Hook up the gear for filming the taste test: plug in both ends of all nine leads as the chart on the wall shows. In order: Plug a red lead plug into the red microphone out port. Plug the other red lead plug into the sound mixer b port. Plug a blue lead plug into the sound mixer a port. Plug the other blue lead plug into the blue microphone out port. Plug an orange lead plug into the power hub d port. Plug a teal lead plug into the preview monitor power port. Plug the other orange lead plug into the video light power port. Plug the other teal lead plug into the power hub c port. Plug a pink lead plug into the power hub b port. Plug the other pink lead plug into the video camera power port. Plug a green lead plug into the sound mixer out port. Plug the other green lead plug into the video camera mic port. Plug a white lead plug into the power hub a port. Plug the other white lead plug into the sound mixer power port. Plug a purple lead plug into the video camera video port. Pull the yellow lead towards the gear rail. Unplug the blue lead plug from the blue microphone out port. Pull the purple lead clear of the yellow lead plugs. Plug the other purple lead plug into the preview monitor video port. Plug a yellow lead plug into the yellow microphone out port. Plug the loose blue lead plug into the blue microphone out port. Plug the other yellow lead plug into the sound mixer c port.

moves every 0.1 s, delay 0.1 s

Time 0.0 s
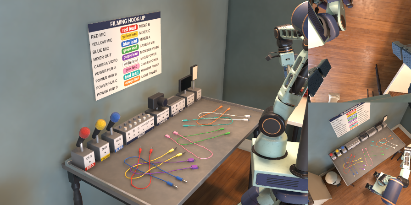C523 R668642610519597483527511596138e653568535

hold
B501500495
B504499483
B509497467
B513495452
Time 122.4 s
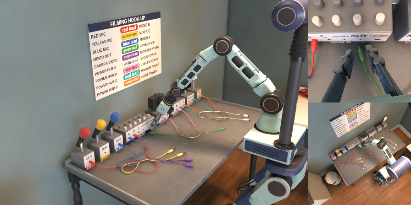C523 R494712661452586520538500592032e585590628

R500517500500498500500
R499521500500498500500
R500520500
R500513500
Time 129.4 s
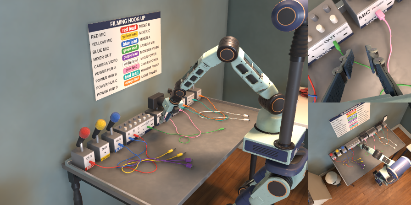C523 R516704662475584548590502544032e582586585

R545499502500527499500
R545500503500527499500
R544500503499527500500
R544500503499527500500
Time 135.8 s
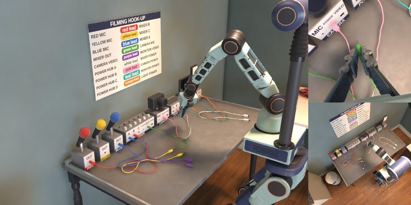C523 R534705677477587544589500546011e589580602

R463515507499472501500
R464518508499475501500
R467519510499479501500
R476517509499487501500
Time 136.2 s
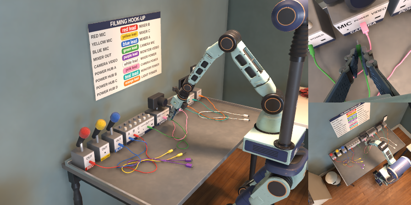C523 R518711681463587533566500575011e589585624

R485512508499494501500
R493506504
hold
hold
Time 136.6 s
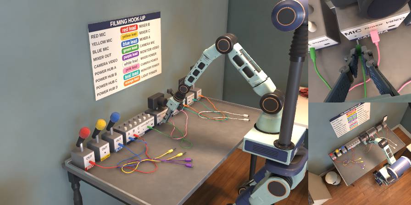C523 R514714683460587530561501579011e589588630

hold
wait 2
R499500501500499500500
R498499502
R496498503
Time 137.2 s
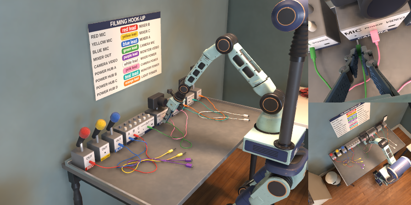C523 R513714683460587530561501579011e589588631

R495498503
R496499503
R496500503501500501500
R496500504
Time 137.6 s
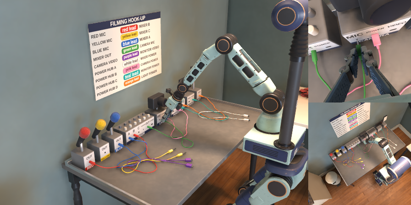C523 R512714685460587530561501579011e588589631

R495500504
R495499504
R494499505500500500500
R493499506
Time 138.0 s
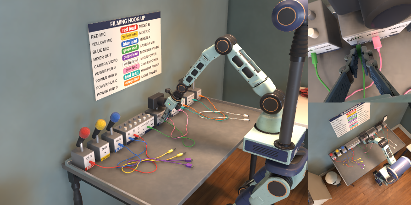C523 R510714686460586530561500579011e588590632

R493499505
R492499506
R491499507
R490498508
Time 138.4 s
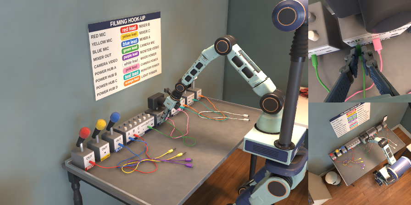C523 R509714686461587529561500579011e587591633

R490498508
R490498507
R492498506
R494498505
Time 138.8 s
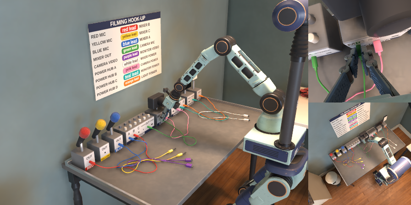C523 R509714687462588529561500579010e587591634

R496498503
R497498502
R499498501
R501499499
